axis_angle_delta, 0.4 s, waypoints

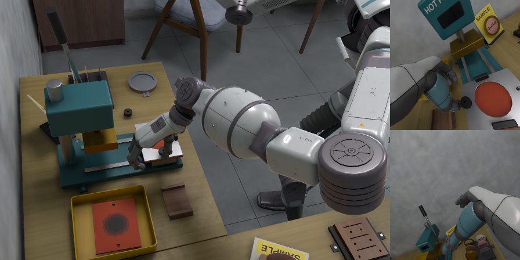R 717 -91 431, 22 89 -41, 96 -12 25, 119, tips 21 -14 152, 30 130 154, 6 130 155. L 653 343 86, -1 0 -100, -90 -44 1, 54, tips 16 -19 153, 33 -93 154, 9 -93 155. Camera 621 1085 1017, -7 -68 -73, -100 1 9

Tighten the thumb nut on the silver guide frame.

right position: 0.0 -0.1 0.0
left position: -1.1 -1.1 1.6; rotation: 0.42 -0.89 0.16 0.1; gripper: 4.7; thumb: 0.6 -0.6 0.0; index: 0.0 0.0 0.0; middle: 0.0 0.1 0.0
